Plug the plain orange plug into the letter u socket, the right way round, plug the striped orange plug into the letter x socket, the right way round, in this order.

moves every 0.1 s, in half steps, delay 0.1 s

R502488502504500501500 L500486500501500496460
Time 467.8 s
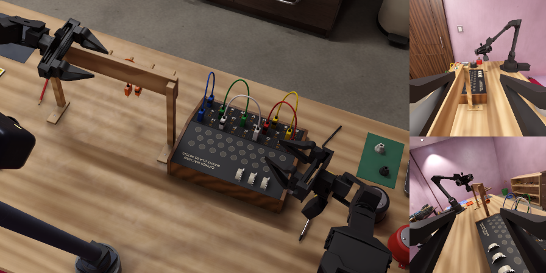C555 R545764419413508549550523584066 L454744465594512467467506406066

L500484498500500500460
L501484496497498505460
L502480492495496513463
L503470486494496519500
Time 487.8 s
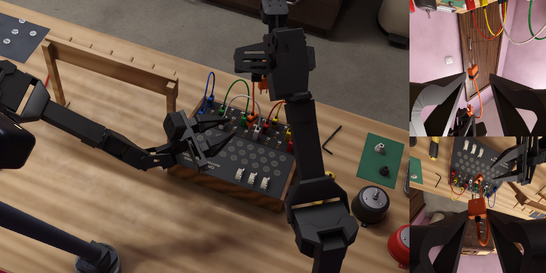C555 R541726443501591540401505491025 L528767441592490537462498593034

hold
hold
hold
hold
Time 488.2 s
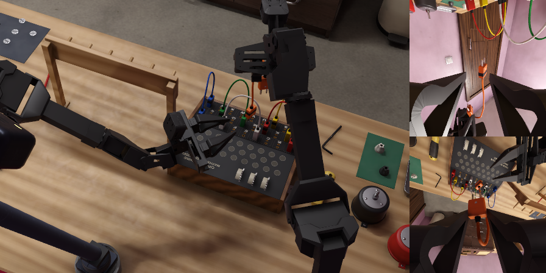C555 R541726443501591540401505491025 L528767441592490537462498593034

hold
hold
hold
hold
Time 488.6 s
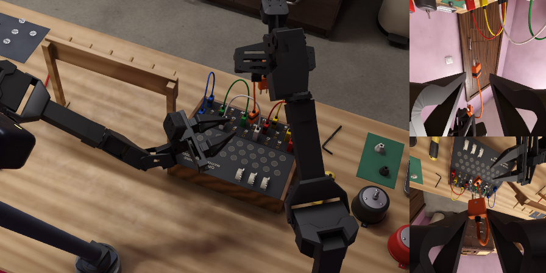C555 R541726443501591540401505491025 L528767441592490537462498593034

hold
hold
hold
hold
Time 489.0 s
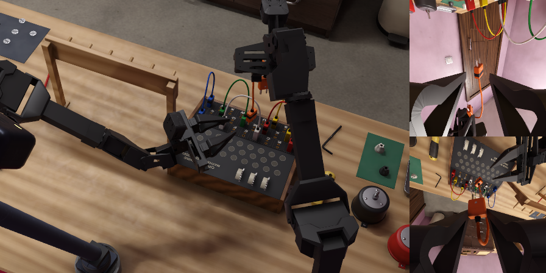C555 R541726443501591540401505491025 L528767441592490537462498593034

hold
hold
hold
L511472498498494491500
L522464492492488488500
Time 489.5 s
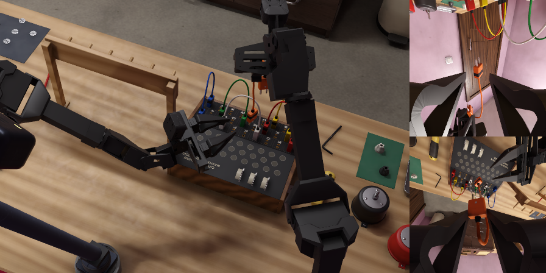C555 R541726443501591540401505491025 L528767441592490538462498592034

L531458490488482487500
L535456489484482487500
L536464502484482488500
L537470518486484491500
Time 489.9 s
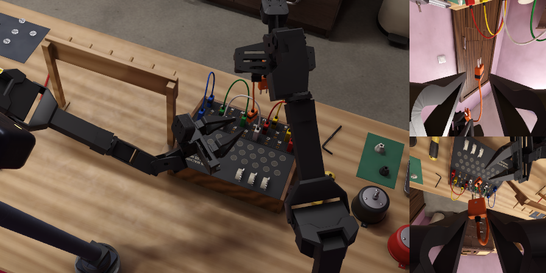C555 R541726443501591540401505491025 L533766441588490547453505588034

L535474530489488492500
L530472533493492492500
L526472532
L521470529
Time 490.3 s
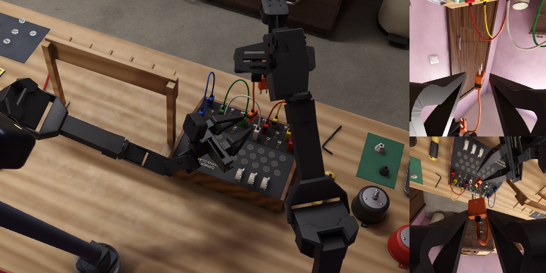C555 R541726443501591540401505491025 L538766444585492552449509585034

hold
hold
hold
hold
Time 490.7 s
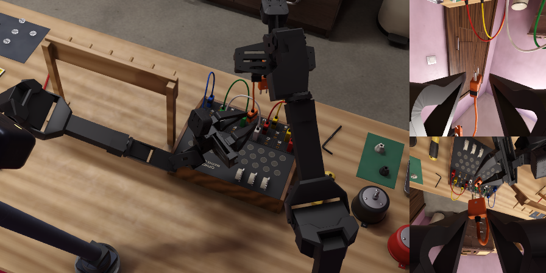C555 R541726443501591540401505491025 L540767446585492552448510585034

L501454504500500490500
L500444502499502487500
L498440502
L498440502499502487500
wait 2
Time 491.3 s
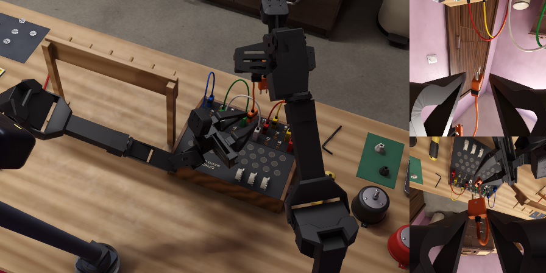C555 R541726443501591540401505491025 L540766446585491551449511586034

hold
L497444505500500490466
hold
hold
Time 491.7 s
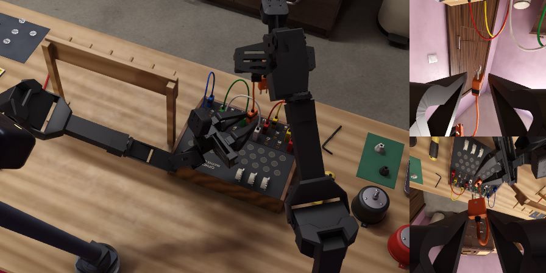C555 R541726443501591540401505491025 L540766446585490551450510586022

hold
hold
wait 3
R502484500507494504500 L496450507494500491500
R507494516507488506500 L496456507489498494500
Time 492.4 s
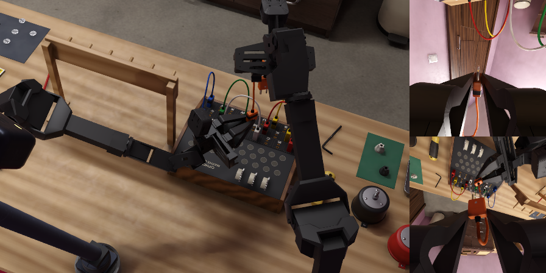C555 R541726443501591541401505491025 L540766446585490551450511586011

R513512535507482508500 L498464512484498497500
R524530552506480511500 L497468514480496498500
R526552571505474513500 L499470514476494499500
R528564581505470515500 L499470516469494500500
